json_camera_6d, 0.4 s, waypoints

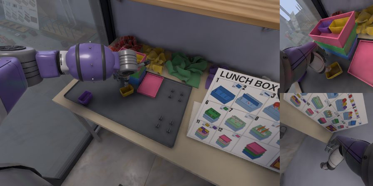R 327 174 225, -9 100 -4, 68 9 73, 46, tips 15 16 124, 21 78 125, 4 78 125, -12 79 122. L -78 -51 655, 4 63 77, 53 64 -55, 18, tips 15 -30 124, 24 -63 126, 7 -63 126, -10 -40 66. Base. Head 24 54. Camera 566, 0 -59 -81
{"right": {"position": [0.327, 0.174, 0.225], "rotation": [-0.727, -0.039, 0.686, 0.681, 0.088, 0.727], "gripper": 0.046, "thumb": [0.015, 0.016, 0.124], "index": [0.021, 0.078, 0.125], "middle": [0.004, 0.078, 0.125], "ring": [-0.012, 0.079, 0.122]}, "left": {"position": [-0.078, -0.051, 0.655], "rotation": [0.848, -0.428, 0.312, 0.529, 0.644, -0.553], "gripper": 0.018, "thumb": [0.015, -0.030, 0.124], "index": [0.024, -0.063, 0.126], "middle": [0.007, -0.063, 0.126], "ring": [-0.010, -0.040, 0.066]}, "base": [0.000, 0.000, 0.000], "head": [0.419, 0.943]}

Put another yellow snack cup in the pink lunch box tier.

{"right": {"position": [0.327, 0.174, 0.225], "rotation": [-0.727, -0.039, 0.686, 0.681, 0.088, 0.727], "gripper": 0.046, "thumb": [0.015, 0.017, 0.124], "index": [0.021, 0.078, 0.125], "middle": [0.004, 0.078, 0.125], "ring": [-0.012, 0.079, 0.122]}, "left": {"position": [-0.079, -0.034, 0.678], "rotation": [0.848, -0.429, 0.311, 0.528, 0.645, -0.552], "gripper": 0.018, "thumb": [0.015, -0.030, 0.124], "index": [0.024, -0.063, 0.126], "middle": [0.007, -0.063, 0.126], "ring": [-0.010, -0.040, 0.065]}, "base": [0.000, 0.000, 0.000], "head": [0.419, 0.942]}
